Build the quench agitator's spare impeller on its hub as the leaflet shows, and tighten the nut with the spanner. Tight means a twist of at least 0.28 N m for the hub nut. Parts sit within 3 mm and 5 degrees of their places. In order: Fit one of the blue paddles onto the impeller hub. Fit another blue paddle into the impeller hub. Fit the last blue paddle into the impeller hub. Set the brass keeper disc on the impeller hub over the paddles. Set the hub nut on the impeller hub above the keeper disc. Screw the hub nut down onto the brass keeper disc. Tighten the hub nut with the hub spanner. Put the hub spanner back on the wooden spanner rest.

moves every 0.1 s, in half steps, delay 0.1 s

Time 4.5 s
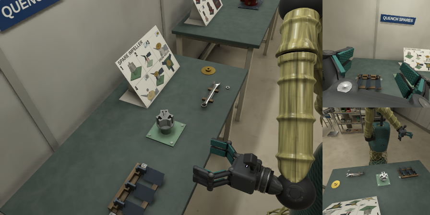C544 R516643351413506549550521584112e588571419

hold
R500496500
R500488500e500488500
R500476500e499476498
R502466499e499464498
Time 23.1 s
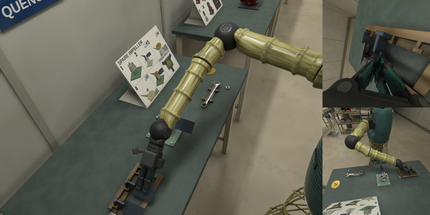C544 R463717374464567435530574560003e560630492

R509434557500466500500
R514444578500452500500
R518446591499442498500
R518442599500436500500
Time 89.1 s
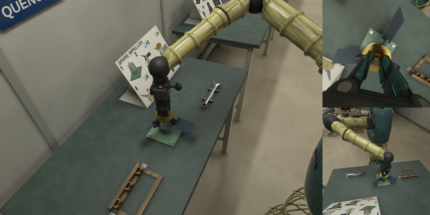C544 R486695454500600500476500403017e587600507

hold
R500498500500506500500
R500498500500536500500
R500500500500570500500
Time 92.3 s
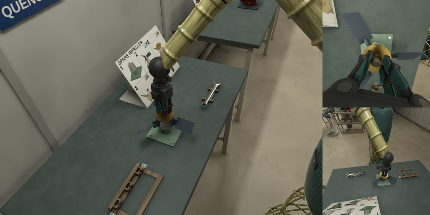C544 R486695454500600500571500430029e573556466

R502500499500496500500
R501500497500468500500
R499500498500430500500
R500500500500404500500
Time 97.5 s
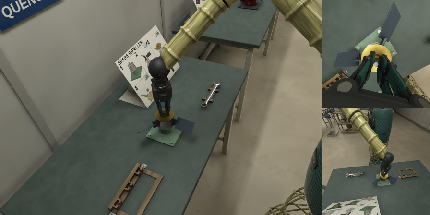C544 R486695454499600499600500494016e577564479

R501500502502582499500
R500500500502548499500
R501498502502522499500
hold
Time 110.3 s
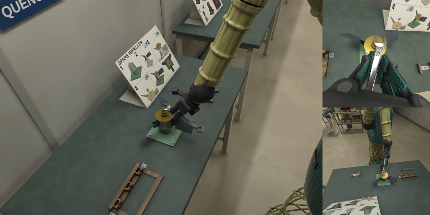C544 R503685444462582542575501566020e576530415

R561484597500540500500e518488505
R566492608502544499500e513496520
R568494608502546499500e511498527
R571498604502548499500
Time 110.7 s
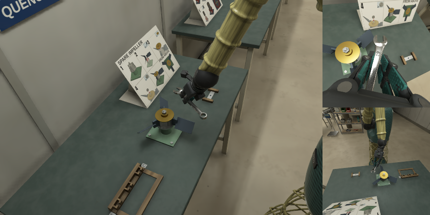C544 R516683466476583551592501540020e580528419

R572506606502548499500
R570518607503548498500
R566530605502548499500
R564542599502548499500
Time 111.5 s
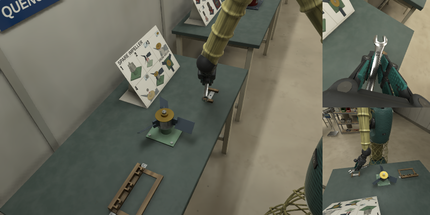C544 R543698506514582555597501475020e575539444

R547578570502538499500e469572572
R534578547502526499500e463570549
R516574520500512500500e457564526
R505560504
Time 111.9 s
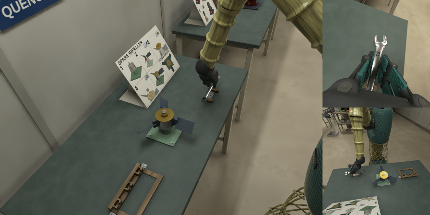C544 R551717519527582550588500452020e566557459

R501544497
R501530497
R502518499500500500500
hold
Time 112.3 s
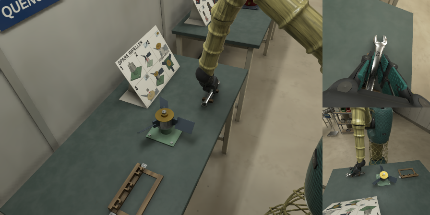C544 R552724519527582550588500452020e560564459

R499500498
hold
hold
R500500500500500500517
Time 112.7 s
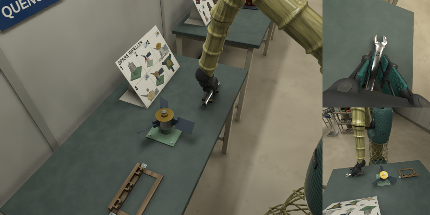C544 R551724519527582550588500452020e560564460

hold
hold
hold
R501496497
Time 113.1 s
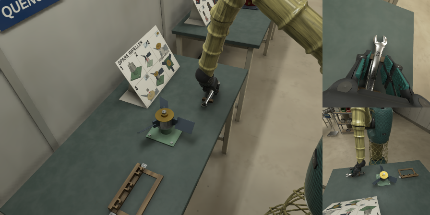C544 R551725519527582550588500452037e560564460

R501482497
R499466498
R499446496
R496428491
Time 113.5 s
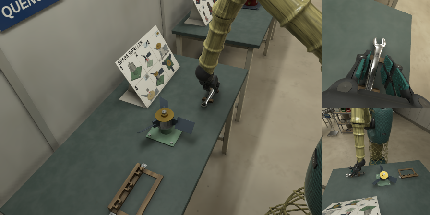C544 R551718519527582550588500453037e565558459

R488416479
R482414466
R480420460
R479428461
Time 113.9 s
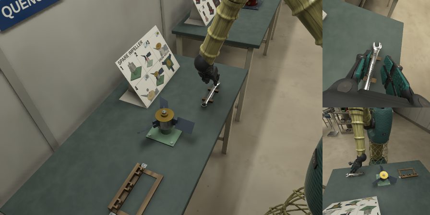C544 R548700512527582550588500453037e575545454

R483446471
R490466482
R494486492
hold
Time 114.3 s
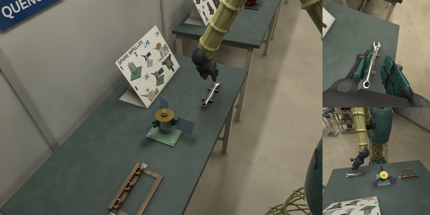C544 R546692508527582550588500452037e580540452

hold
hold
hold
hold
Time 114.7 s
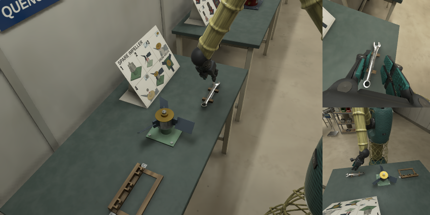C544 R545692508527582550588500452037e580539452

hold
hold
hold
hold
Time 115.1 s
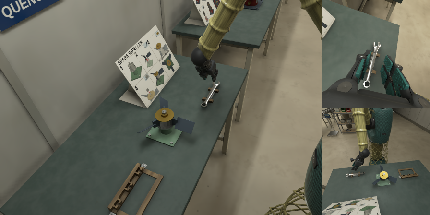C544 R545692508527582550588500452037e580540452

hold
hold
hold
hold
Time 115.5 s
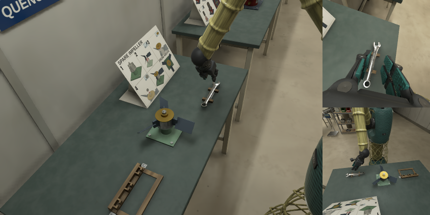C544 R545692508527582550588500452037e580540452

done
